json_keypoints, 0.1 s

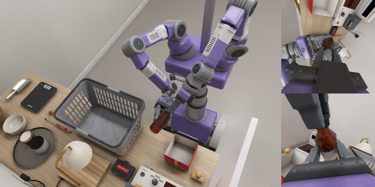R 560 2 1145, 95 26 16, 14 -84 53, 53. L 510 35 1209, 55 -38 -74, 83 14 54, 30. Camera 1011 287 2113, -46 -38 -80, -49 86 -13
{"right": {"points": [446.0, -29.5, 1126.0, 555.1, 32.3, 1125.5, 565.5, -28.5, 1164.0]}, "left": {"points": [444.0, 80.8, 1298.4, 530.8, 38.7, 1222.8, 489.8, 31.8, 1195.8]}}

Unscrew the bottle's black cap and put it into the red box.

{"right": {"points": [446.2, -29.3, 1126.1, 556.0, 28.3, 1128.5, 564.9, -24.2, 1161.7]}, "left": {"points": [443.8, 80.4, 1297.3, 518.2, 41.0, 1211.2, 502.5, 29.7, 1205.1]}}
